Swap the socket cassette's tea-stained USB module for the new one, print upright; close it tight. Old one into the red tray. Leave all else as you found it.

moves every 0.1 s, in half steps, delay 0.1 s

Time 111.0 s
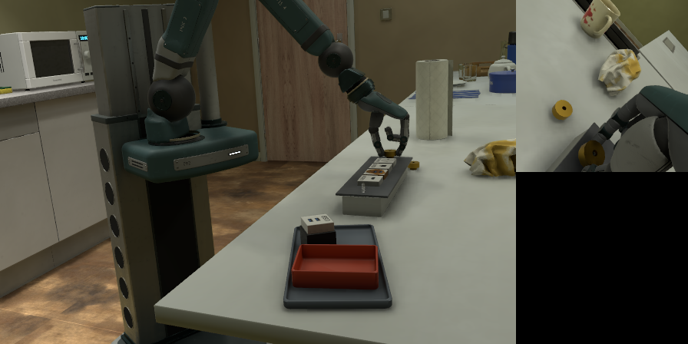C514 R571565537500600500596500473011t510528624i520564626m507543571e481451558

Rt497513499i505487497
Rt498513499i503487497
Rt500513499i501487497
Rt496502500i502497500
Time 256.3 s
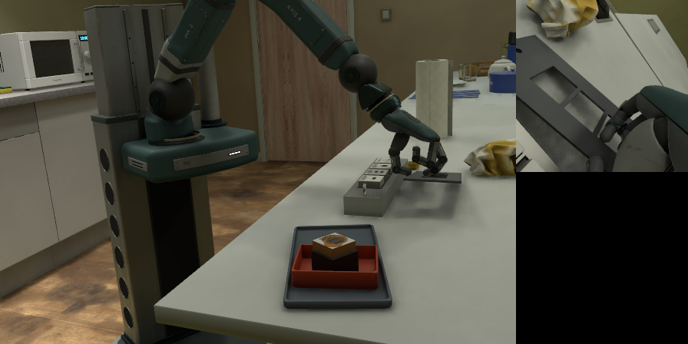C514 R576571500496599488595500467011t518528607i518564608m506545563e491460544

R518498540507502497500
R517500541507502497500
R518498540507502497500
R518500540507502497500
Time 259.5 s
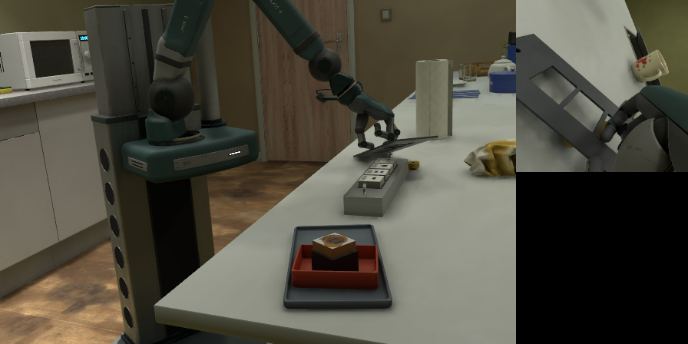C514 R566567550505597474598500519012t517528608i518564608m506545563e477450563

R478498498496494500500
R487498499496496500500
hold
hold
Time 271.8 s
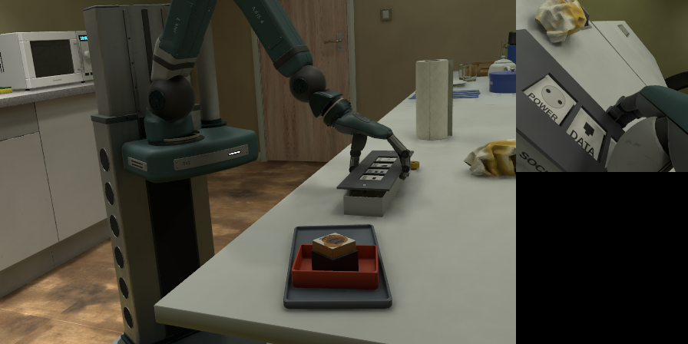C514 R558570507512598486589484458087t515492624i521597624m504593626e479452549

R500500500500500500500
hold
R498490499500500500500
hold
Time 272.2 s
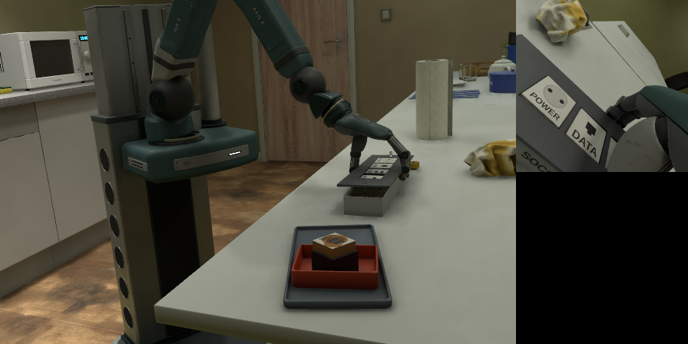C514 R558570507511598486589484458087t515492624i521596624m504593626e479452549

hold
hold
hold
R500496500
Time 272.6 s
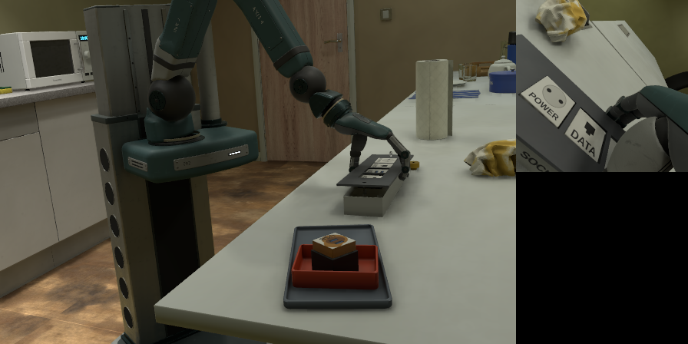C514 R558570507511598486589484458087t515492624i521596624m504593626e479452549

R500494500
R500494500499500502500
hold
hold
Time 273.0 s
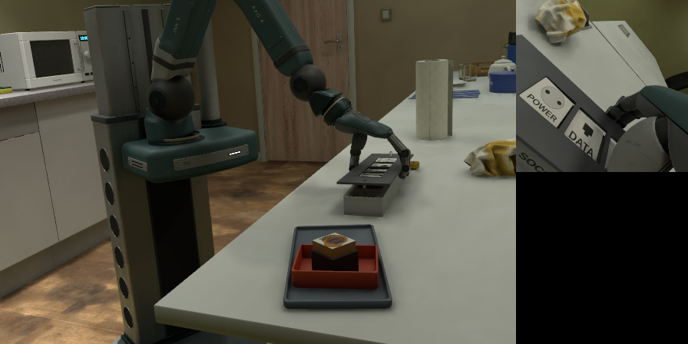C514 R558570506511598486590485459087t515492624i521596624m504593626e478452549

R499500502500500500500
R499502502
hold
R498502499t502521503m500494499
R498502499
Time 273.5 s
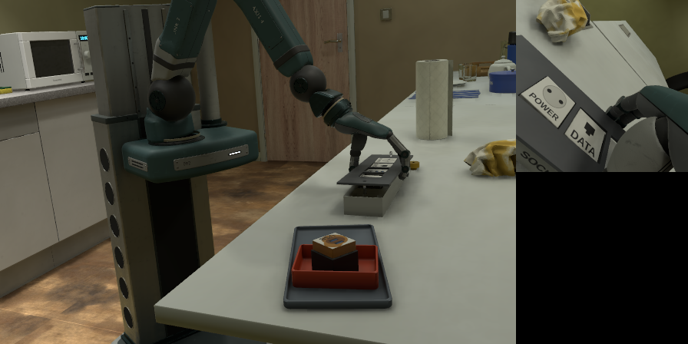C514 R558570507511598486590485459087t515492624i521596624m504593626e479452549

hold
R501502498
R502502501
R502502501
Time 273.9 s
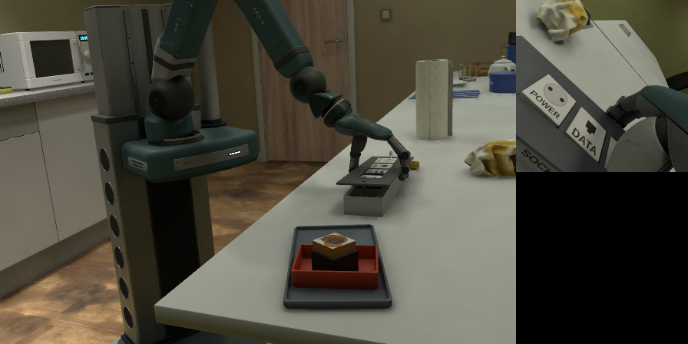C514 R558571506511598486590485459087t516493624i521596624m504593625e479453548

R499502502t499520503m500494500
R498502499
R498504499
hold
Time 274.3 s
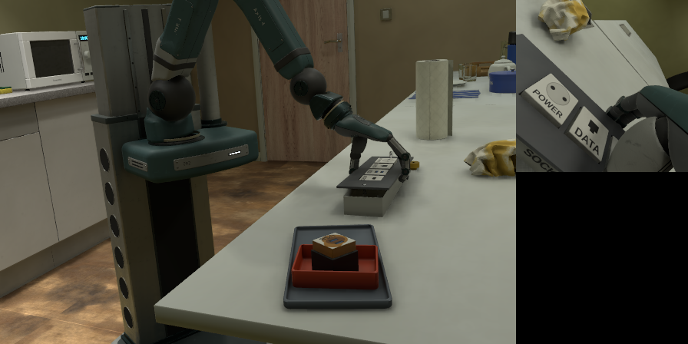C514 R558572507511598486590485459087t516492624i521596624m504593625e480453548

R498502499
R500502500
R500504500
hold
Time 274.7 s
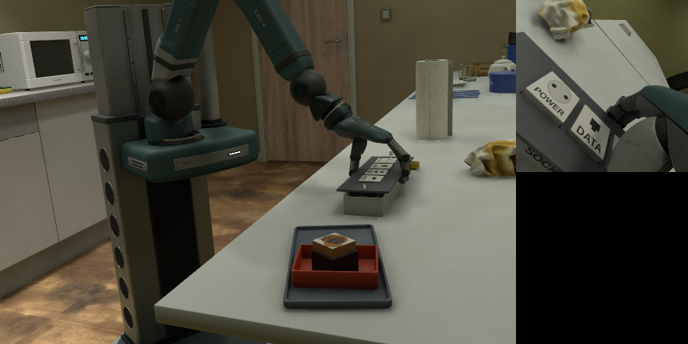C514 R558573507511598486590485459087t516492624i521596624m504593625e480453548

hold
R498500499
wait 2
Rt500517503i499482502m500495500
Rt500507501i500493501m500498500
Rt500499500i500501500m500501500
Rt500498500i500502500m500503500
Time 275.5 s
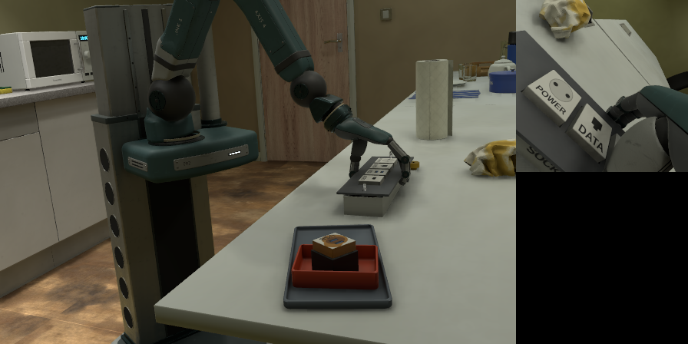C514 R558573507511598486590485458089t516491623i521597624m504594625e481453548

Rt500496500i500504500m500505500
Rt500492497i500515497m500517498
Rt500490494i500514496m500518496
Rt500491494i500509497m500513497
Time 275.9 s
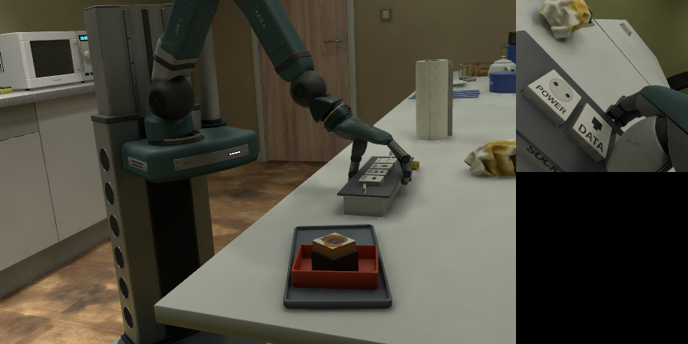C514 R558573507511598486590484459096t516483621i521609623m504605625e480453548

Rt500497497i500499500m500503499
Rt503503502i500498500m500498500
Rt500505503
Rt500505502i500504498m500498500
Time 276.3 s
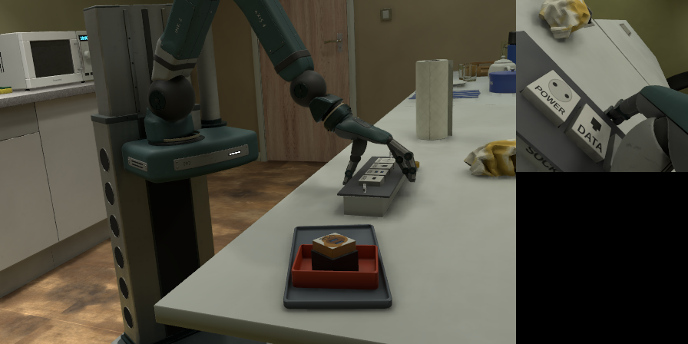C514 R558573506511598486590484459096t517481620i521607624m504611623e480453548

Rt498503501i501505497
R500488500i501506497
R500472500i501506496
R500450500i500502498
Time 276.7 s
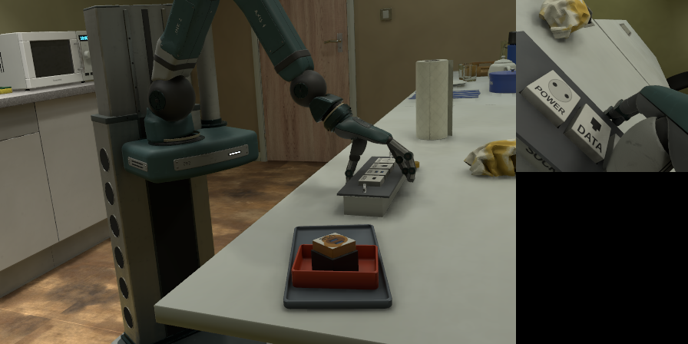C514 R558571506511598486590485459096t516484621i521608623m504610623e479452549

R500434500
R500436500i500501499
R500452500
R500474500
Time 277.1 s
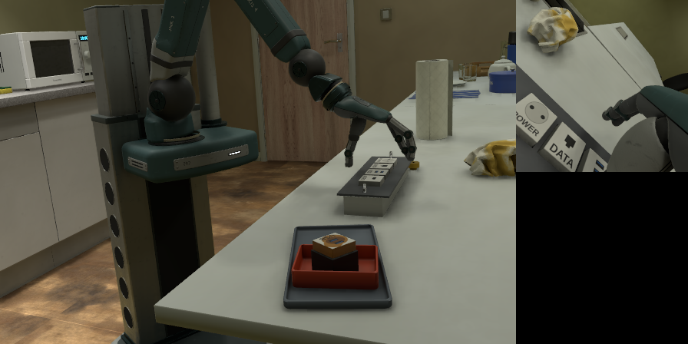C514 R558558507511598486590484459096t515484621i521606624m504610623e471449553

hold
hold
hold
Ri500504498
Rt500501501i499503499m500488501
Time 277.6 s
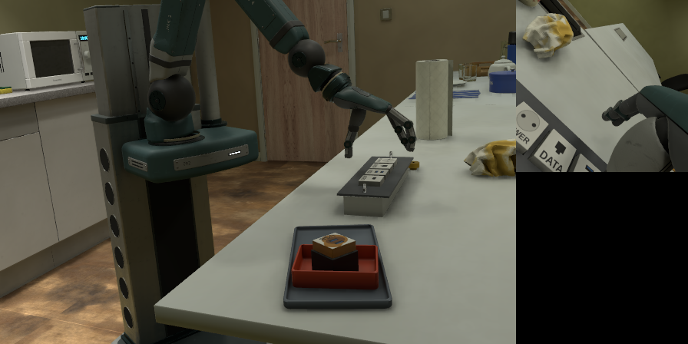C514 R558557507511598486590485459096t515484621i521606624m504610623e470448554

Rt500502501i497502499m500458493
Rt500504502i495500500m501441471
Rm502448457
Rm502473460
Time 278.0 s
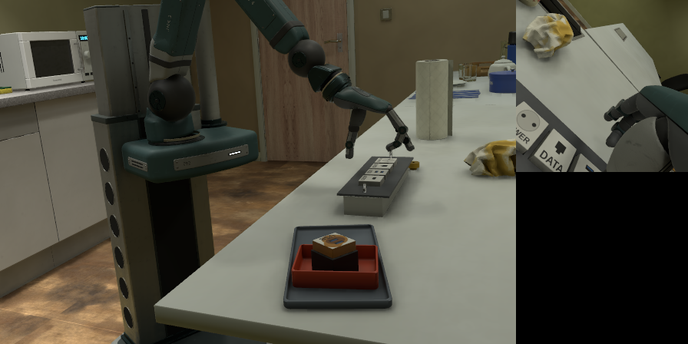C514 R558557507511598486590485459078t515486622i517606624m505552598e470448554

hold
Rm500498491
Rm500499496
hold
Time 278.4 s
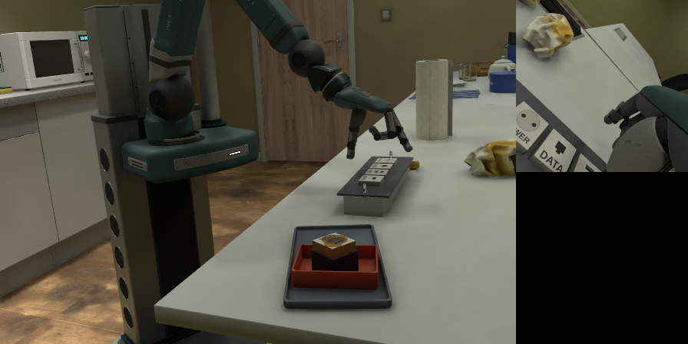C514 R558557507511598486590485459071t515488623i516604624m506544575e470448554

hold
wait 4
R503500514502496501500t500514502i499491501
R510500530503494502500t500517502i499487501
R516498553505490503500t500516501i500488500
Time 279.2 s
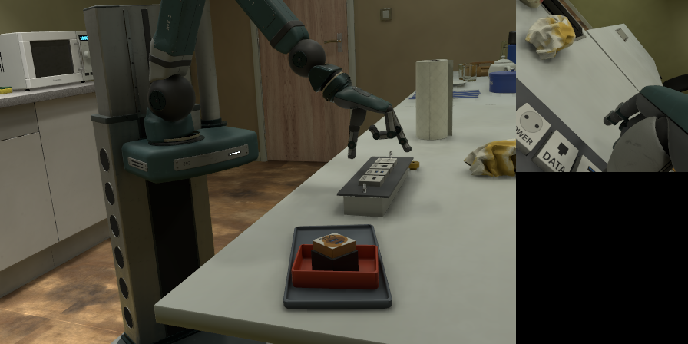C514 R559557510510599488591486461053t515500625i515593627m506543574e470448554

R522498573507486504500t500511500i500494499
R527500588507484507500t500511500i500493499
R529500596507482507500t500507500i500488500
R531500600507482507500t500505500
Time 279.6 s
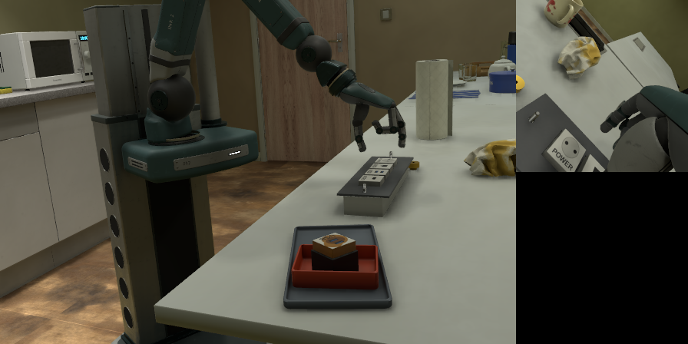C514 R564557528507600493595492471036t515512625i515582626m506543574e471448558

R532498603507482507500t500503500i500495500
R533500601507482507500i500497500
R530504599507484507500t500503500
R525514587506486506500t500499500i500499500
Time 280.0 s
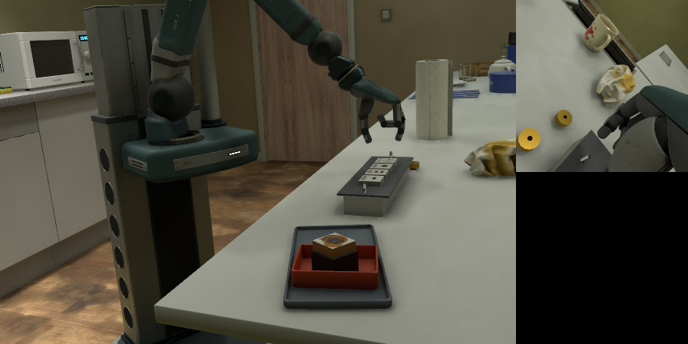C514 R569557545502600498598497481032t515514625i515578626m506543574e473448562

R521526568504488505500t500505499i500494499
R512532541502494504500t500500499i500499500
R506532520t500507499i500493499m500500499
R500520507t499500500i500503500m500500501
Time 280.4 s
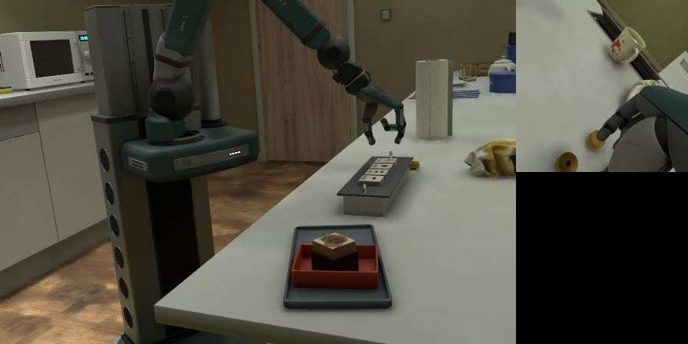C514 R572563554500600500599500487027t516517624i515575625m506543574e479450563

R500508504500500500500
Rt500498501m500500501
hold
R500502500
R500516500
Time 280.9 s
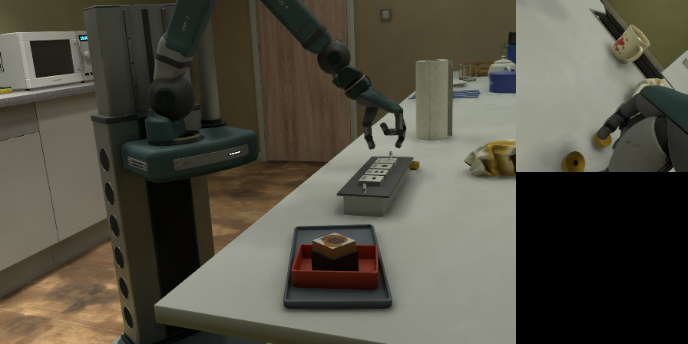C514 R572564555500600500599500487029t515516625i515577625m506543575e480451563

R500532500
R500540500
R500538500
R500536500
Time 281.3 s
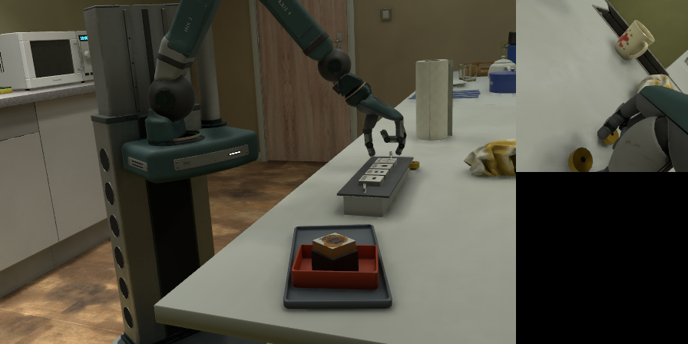C514 R572571555499600500599501487029t515516625i515577625m506543575e485453562

R500530500
R500518500
hold
hold
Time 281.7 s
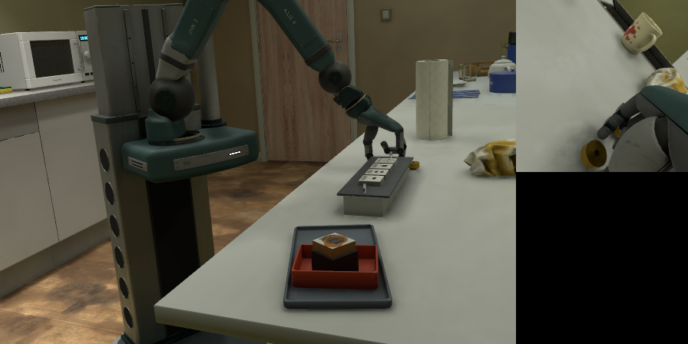C514 R572576555499600500599501487029t515516625i515577625m506543575e488455562

Rt500507500i500496501
hold
Ri500495500
Rt500505500i500494500
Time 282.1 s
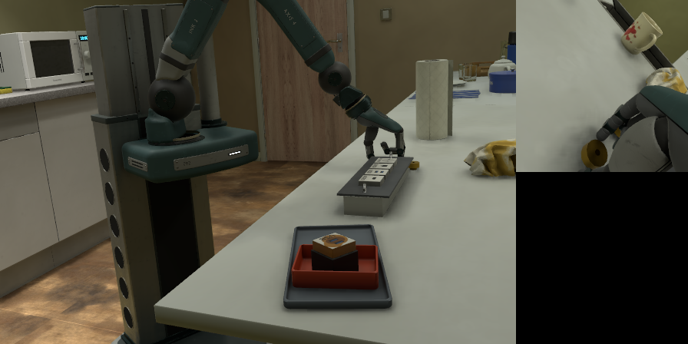C514 R572576555500600500599501487020t515523625i515573626m506543575e488455562

Rt500505500i500494500
Rt500505500i500494500
Rt500505500i500494500
Rt500505500i500493500
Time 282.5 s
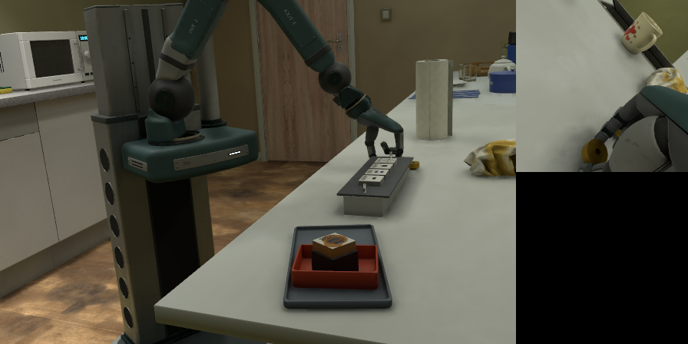C514 R572576555500600500599501487013t515527625i516568626m506543575e488455562

Rt500502499i500497499
Rt500506498i500494498m500500498
Rt501510497i501491497m500500497
Rt501512497i501490497
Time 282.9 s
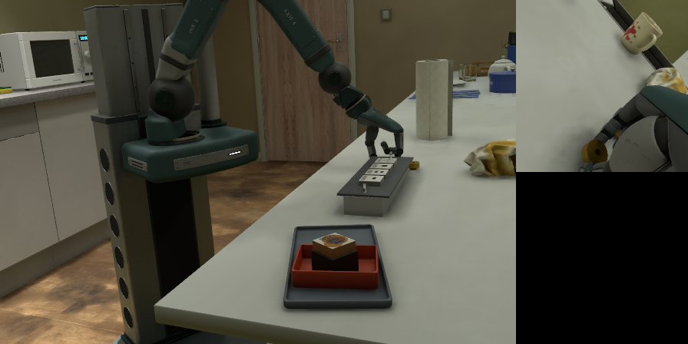C514 R572576555500600500599501487012t515528624i515566625m506543573e488455562

R499498502i502489497m500500497
R500488500m500500497
R500474500m500500497
R500458500m500500497
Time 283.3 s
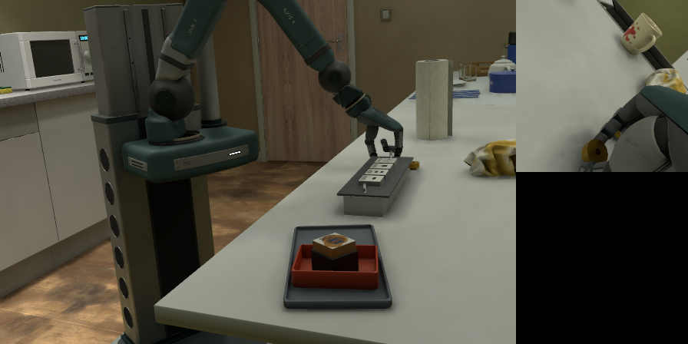C514 R572573555500600500599500487011t515528624i516566625m506543570e486454562

R500448500
R500452500m500500497
R500466500
R500482500m500500497
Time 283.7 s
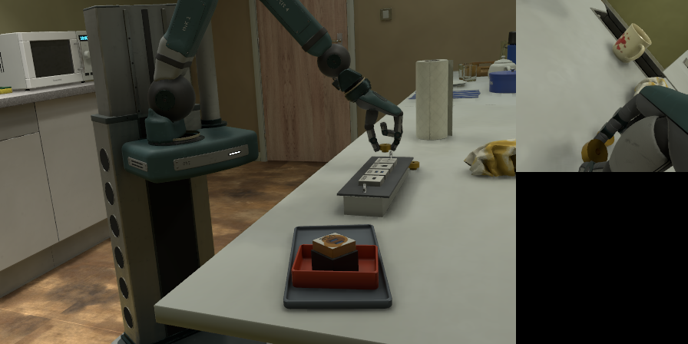C514 R572564555500600500599500487011t515528624i516566625m506544566e480451563

hold
Rm500501498
hold
R500498500
R499488497
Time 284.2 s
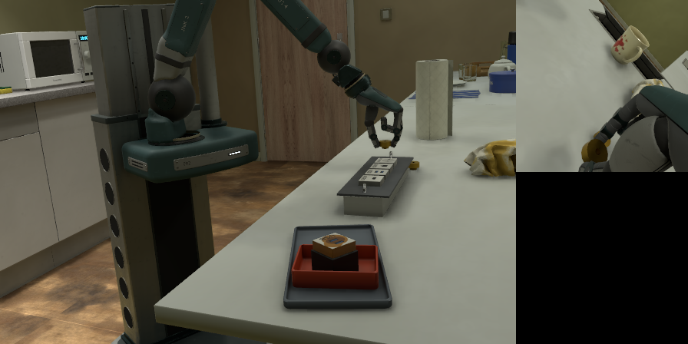C514 R572564555499600500599501487012t515528624i516566625m506544564e479451563

R499476490500502500500
R499470468500506500500
R496472446500512500500
R496480431500516500500
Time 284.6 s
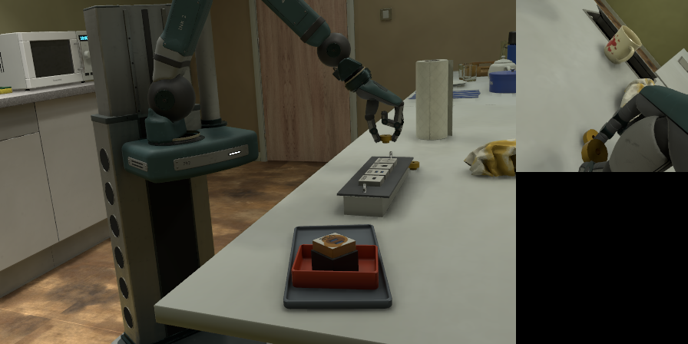C514 R572559549500600500598501482012t515528624i516566625m506545564e476449562

R494488430500516500500
R496494443500512500500
R495498459500508500500m500501499
R498498477
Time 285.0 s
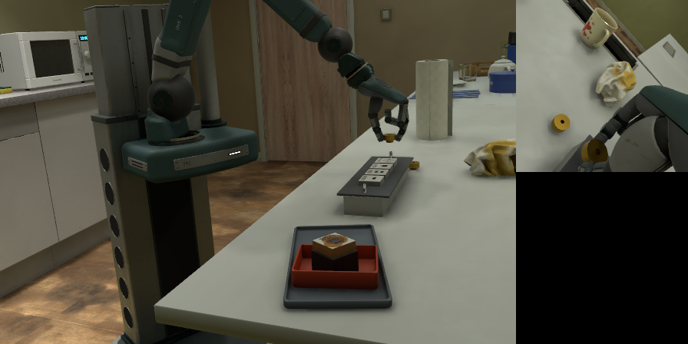C514 R571557538500600501596501474012t515528624i516566625m506545564e476449559

hold
R499500497498500499500
hold
hold
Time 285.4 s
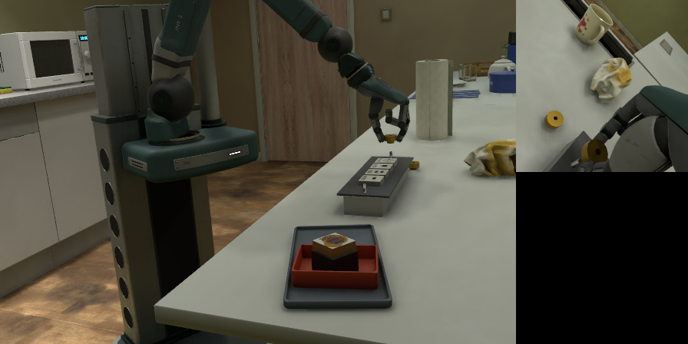C514 R571557537500600500596500473012t515528624i516566625m506545563e476449559

hold
R500502500
R500506500
R500510500
R498510499
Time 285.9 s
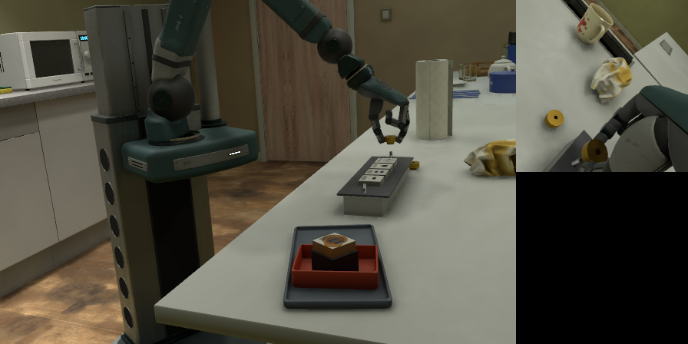C514 R571558537500600500596500473012t515528624i516566625m506545563e476450559

R498510499
R498510499
R500510500
R500508500
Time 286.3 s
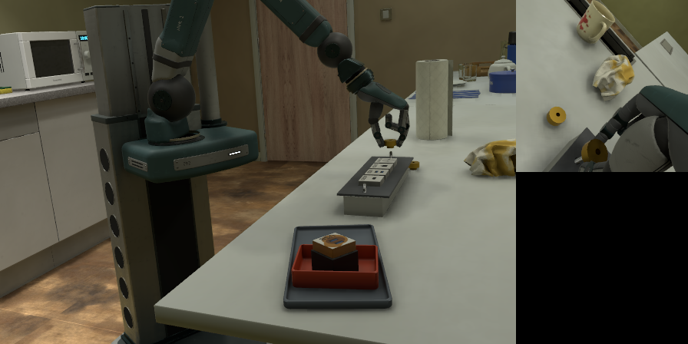C514 R571560537500600500596500473012t515528624i516566625m506545563e477450559

R500508500
R500510500
R500510500t502511497i500490497
R500510500
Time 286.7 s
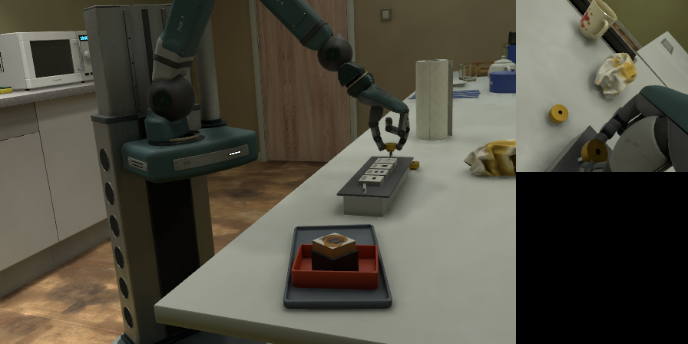C514 R571562537500600500596500473012t515528624i516566625m506545563e479451558

R500508500
R500508500
R500508500
R500510500
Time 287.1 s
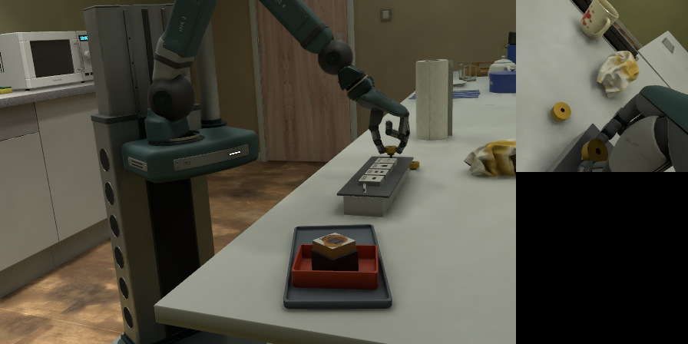C514 R571564537500600500596500473012t516529624i515566625m506545563e480451558

hold
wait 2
Rt500503499i500496499m500500501
Rt500496500i500504500m500500502
Rt499495500i502505500m500500503
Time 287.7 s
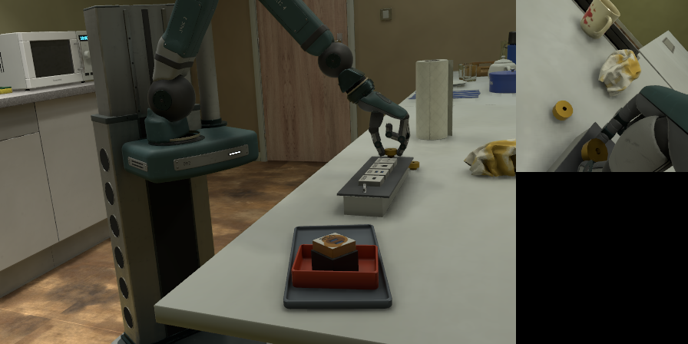C514 R571565537500600500596500473013t516528624i515566625m506545563e481451558

Rt493497500i507503500m500500503
Rt487502500i513498500
Rt484506500i515494500m500500502
Rt488508500i510493500
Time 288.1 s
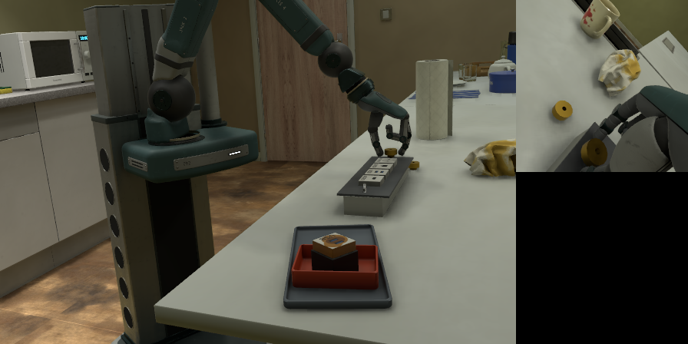C514 R571565537500600500596500473016t507526624i524569625m506545566e481451558

Rt497509500i503492499m500500502
Rt504510499i496490498
Rt508510499i495490498
Rt508506500i495493499
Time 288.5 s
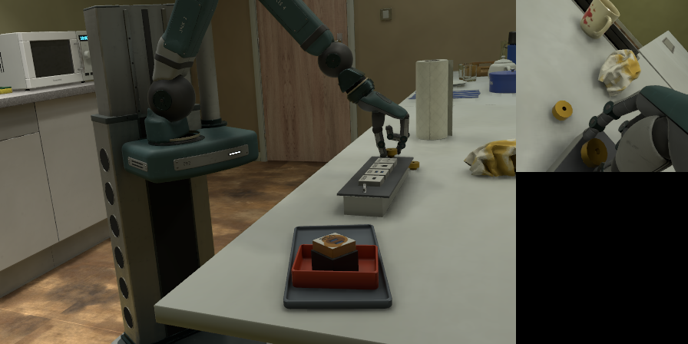C514 R571565537500600500596500473003t501535624i530561625m506545568e481451558

hold
Rt509504499i495494498m500500501
Rt509505498i494494497
Rt510505498i493494497
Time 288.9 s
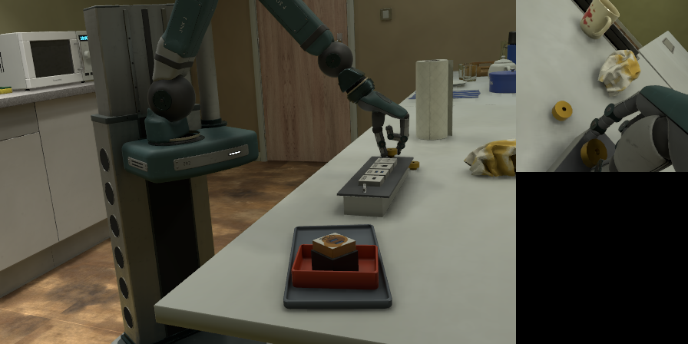C514 R571565537500600500596500473005t504533625i527562626m506545569e480451558

Rt511506498i493494497
Rt511507498i493493497
Rt510508498i494492498
Rt509509498
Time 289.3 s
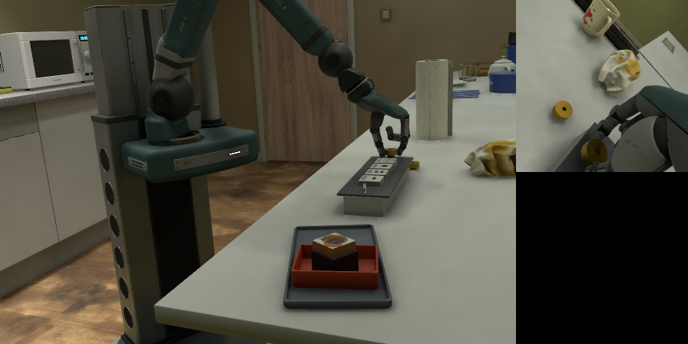C514 R571565537500600500596500473012t512529625i518566625m506545569e481451558

Rt504499500i497501500
Rt503496499i499504499
Rt501495499
Rt496497500i504503500
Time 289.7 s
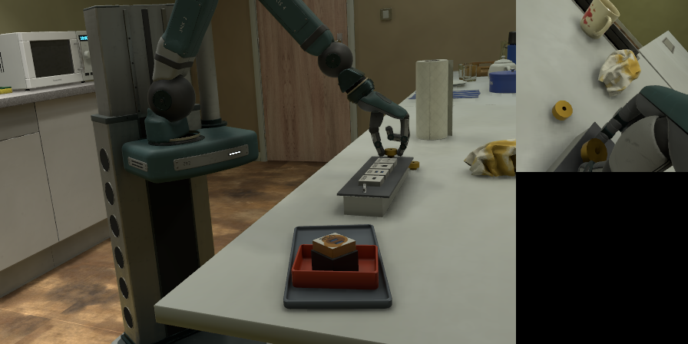C514 R571565537500600500596500473016t517526624i515569625m506545569e480451558

Rt489500500i510500500
Rt484505500i514496500
Rt486508500i514493500
Rt493509500i507492500
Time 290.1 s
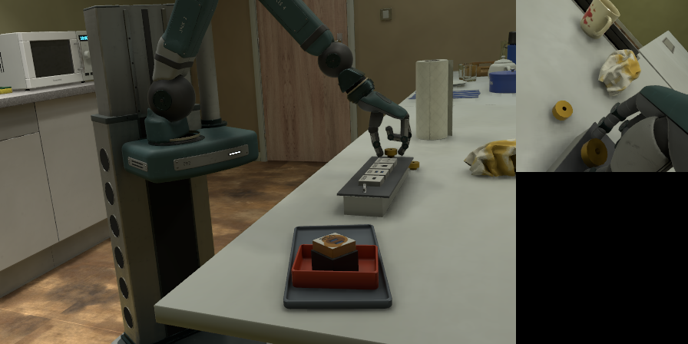C514 R571565537500600500596500473015t504527624i527568625m506545569e480451558

Rt502510499i500491499
Rt507511499i494489498
Rt508507499
Rt508505500i495493498
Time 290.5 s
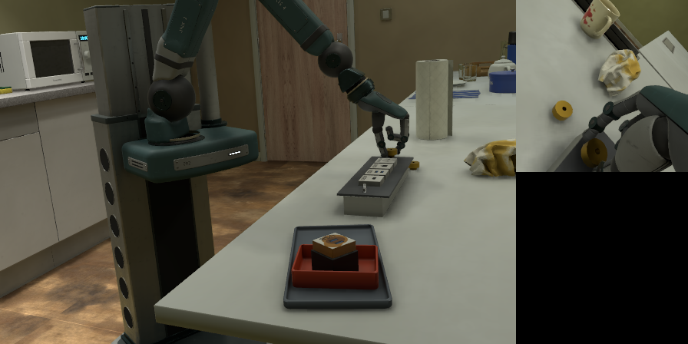C514 R571565537500600500596500473003t501535624i530560625m506545569e481451558

Ri495494498
Rt509505499i494494497
Rt510505498i493494497
Rt511505498i493494497
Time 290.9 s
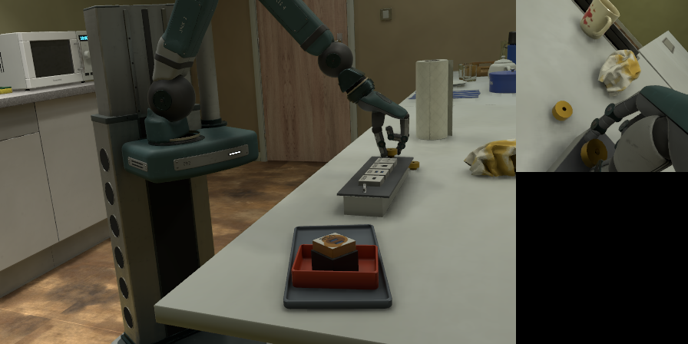C514 R571565537500600500596500473006t504533625i526563625m506545569e480451558

Rt511506498i493493498
Rt510508498i494492498
Rt509509498i495491498
Rt504500500i496500500
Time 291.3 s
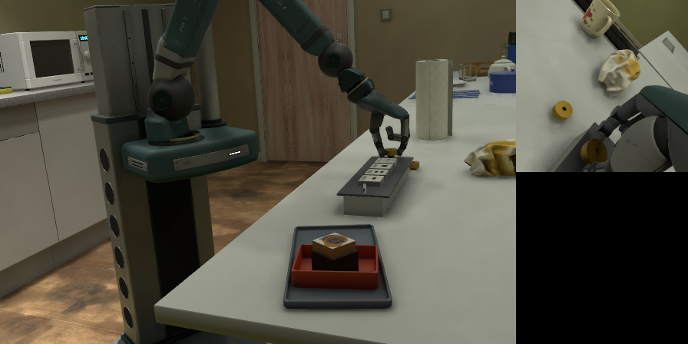C514 R571565537500600500596500473012t514529625i516566626m506545569e481451558

Rt502497499i498503499
Rt502495499i500504499
Rt499497499i503503499
Rt492499500i508501500
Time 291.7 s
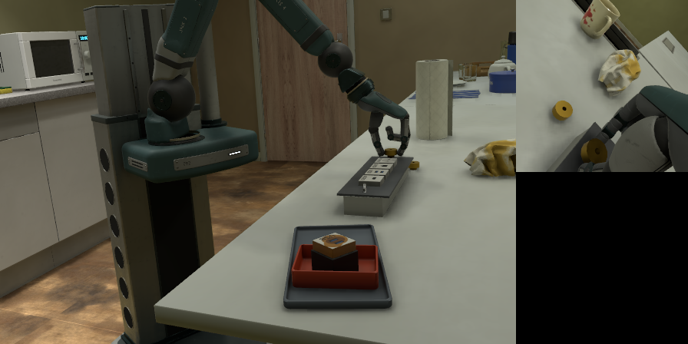C514 R571565537500600500596500473017t516525624i515569625m506545569e480451558

Rt486503500i513497500
Rt484507500i514494500
Rt490508500i509493500
Rt498509500i502492500
